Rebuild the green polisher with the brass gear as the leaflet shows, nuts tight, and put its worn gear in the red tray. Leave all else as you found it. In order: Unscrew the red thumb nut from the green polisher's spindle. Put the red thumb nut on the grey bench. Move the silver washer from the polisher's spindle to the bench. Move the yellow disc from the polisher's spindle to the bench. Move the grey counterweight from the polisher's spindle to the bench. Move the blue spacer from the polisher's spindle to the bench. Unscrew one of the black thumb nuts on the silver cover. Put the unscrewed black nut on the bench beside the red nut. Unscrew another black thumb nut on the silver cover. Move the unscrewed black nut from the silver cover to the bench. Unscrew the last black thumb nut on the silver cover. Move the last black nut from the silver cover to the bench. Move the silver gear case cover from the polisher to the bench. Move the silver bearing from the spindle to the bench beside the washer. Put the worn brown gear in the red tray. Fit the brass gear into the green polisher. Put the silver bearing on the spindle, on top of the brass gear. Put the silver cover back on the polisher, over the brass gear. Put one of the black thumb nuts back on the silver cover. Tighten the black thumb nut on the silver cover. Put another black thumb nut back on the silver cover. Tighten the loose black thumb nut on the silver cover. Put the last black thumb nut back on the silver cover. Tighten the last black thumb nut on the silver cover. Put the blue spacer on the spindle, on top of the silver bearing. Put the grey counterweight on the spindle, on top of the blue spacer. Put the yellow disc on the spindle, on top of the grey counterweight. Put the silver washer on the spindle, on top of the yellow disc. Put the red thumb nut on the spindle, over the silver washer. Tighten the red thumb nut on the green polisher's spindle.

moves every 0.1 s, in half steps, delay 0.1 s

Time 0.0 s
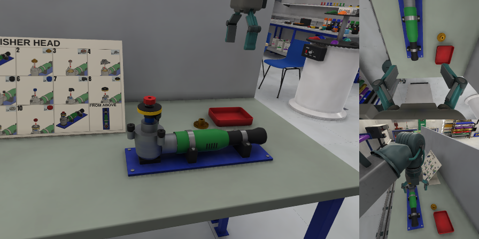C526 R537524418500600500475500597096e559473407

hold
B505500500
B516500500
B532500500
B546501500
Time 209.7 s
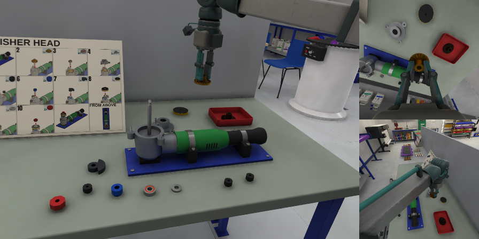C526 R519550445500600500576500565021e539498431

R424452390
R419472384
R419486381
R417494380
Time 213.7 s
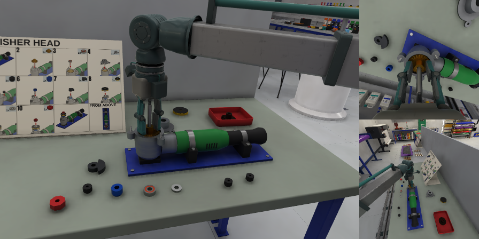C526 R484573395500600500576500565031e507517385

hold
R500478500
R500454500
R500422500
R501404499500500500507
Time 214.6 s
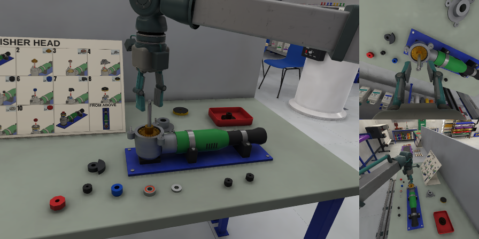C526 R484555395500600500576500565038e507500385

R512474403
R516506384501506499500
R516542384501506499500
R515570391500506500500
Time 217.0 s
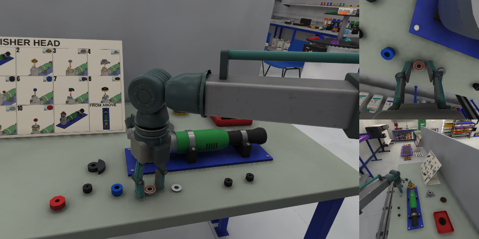C526 R488595364500600500579500561038e512536357

hold
hold
R500500500500500500484
hold
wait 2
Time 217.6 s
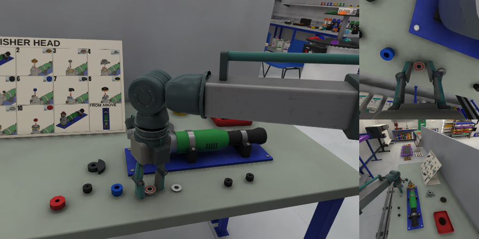C526 R488596364500600500579500561029e512536357

hold
hold
R500488500
R500466500
R500434500
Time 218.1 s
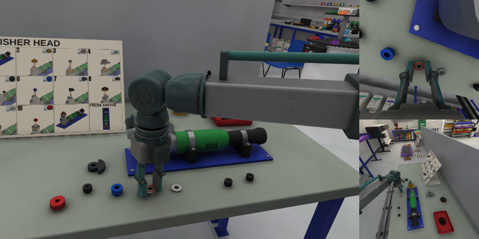C526 R488594364500600500579500561025e512535357

R500400500
R500376500
R500362500
R500360506
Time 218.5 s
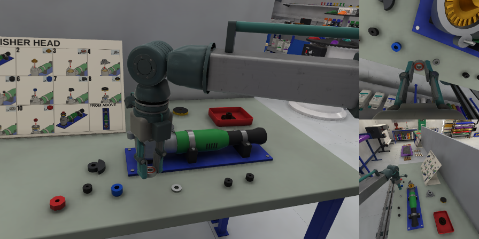C526 R488577364499600500579500561025e512520357

R498360516
R495368535
R492378561
R489398586
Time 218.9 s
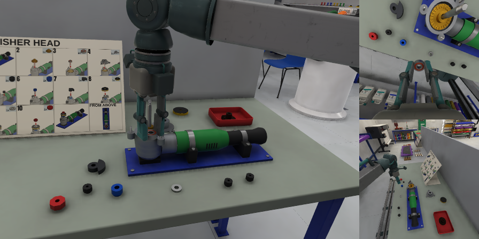C526 R487558367499600500579500561025e512505359

R485420609
R484450619
R485476620
R487502599
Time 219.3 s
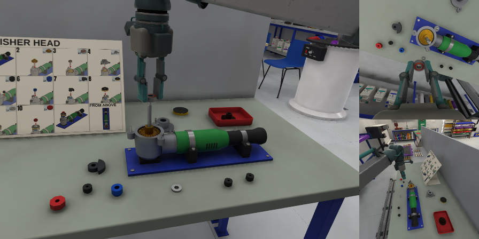C526 R485545384500600500579500561025e509492373

R492520566
R495530535
R497530514
R499524504
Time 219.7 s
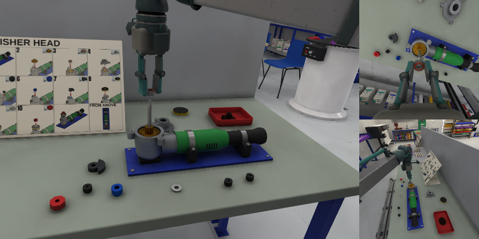C526 R484548395500600500579500561025e507494384

hold
hold
hold
hold
R500512500
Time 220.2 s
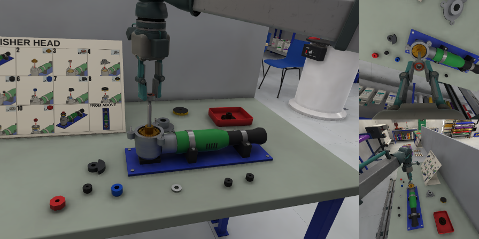C526 R484550395500600500579500561025e507496385

R500522500
R500534500
R500540500
R500552500
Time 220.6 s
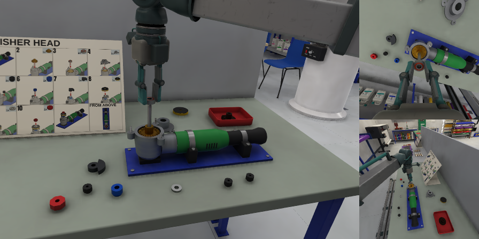C526 R484555395500600500579500561025e507500385

R501564499
R500566500
R500562500
R500550500
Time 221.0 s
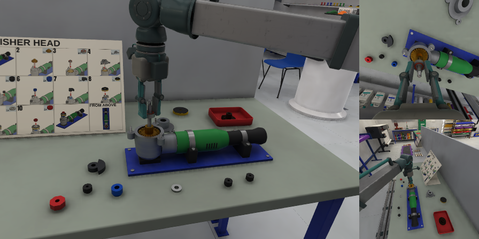C526 R484563395500600500579500561025e507507385

R500536500
R500522500
hold
hold
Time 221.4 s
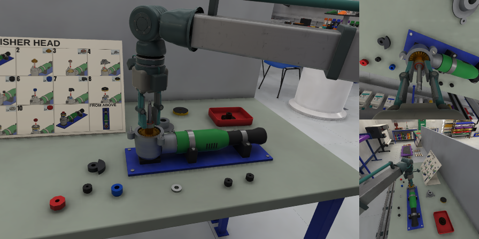C526 R484569395500600500579500561025e507513385

hold
R500502500499500499511
hold
hold
hold
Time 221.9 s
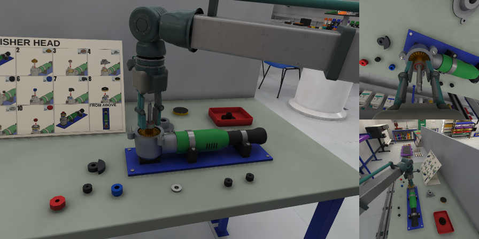C526 R484570395500600500579500561034e507513385

hold
hold
R500476500
R500448500
R500416500
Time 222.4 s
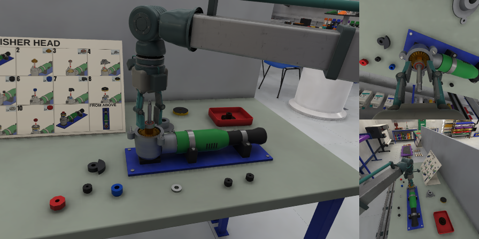C526 R484568395500600500579500561036e506513385

R500396503500498500516
R503392517500492500500
R506402538500482500500
R513432577500466500500
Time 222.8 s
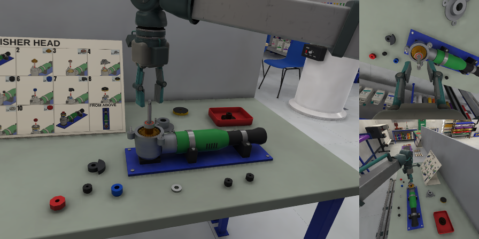C526 R484552396500600500578500562043e506500386

R515462611500450500500
R517488636500438500500
R517504645500434500500
R519522643500434500500
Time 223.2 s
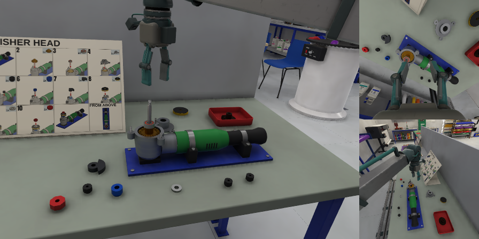C526 R486546413500600500559500581052e508492399

R520540639500436500500
R518568625501442501500
R515590608503450500500
R511614581503462500500
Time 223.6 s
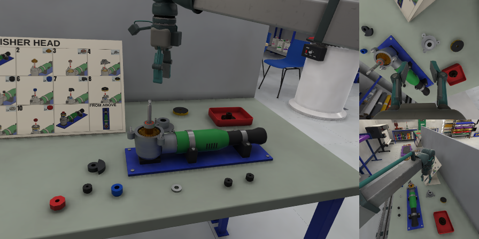C526 R489555436500600499525501597052e510500423

R508630557501474499500
R505632534
R503626517500492500500
R501602507
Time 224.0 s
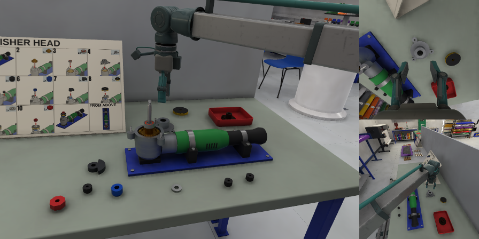C526 R490573444500600500514500599052e510514429

R501576501
R500544500
hold
hold
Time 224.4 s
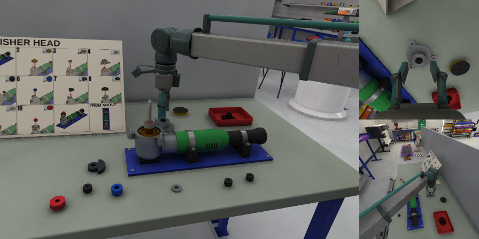C526 R490585444500600500513500599052e511526430

hold
hold
R500512500
R500524500
R500534500
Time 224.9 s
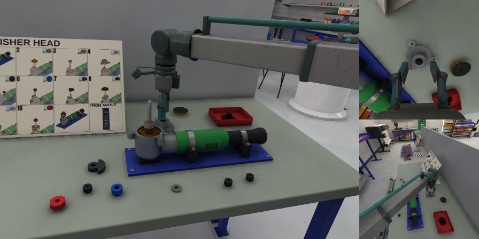C526 R490586444500600500513500599052e511527430

R500536500
R500534500
R500530500
R500522500
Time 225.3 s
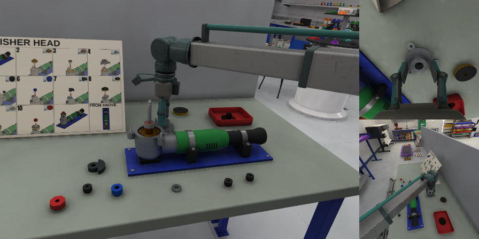C526 R490591444500600500513500599052e511532430

hold
hold
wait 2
R500500500500500500486
hold
